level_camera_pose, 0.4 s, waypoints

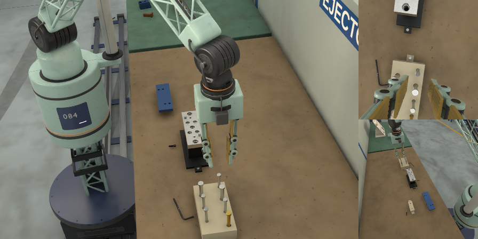R 53 904 947, 0 100 0, 99 0 11, 43. Base. Camera 1944, -5 62 78, 100 7 0
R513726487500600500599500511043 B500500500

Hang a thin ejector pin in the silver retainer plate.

R513742489501600500599499511023
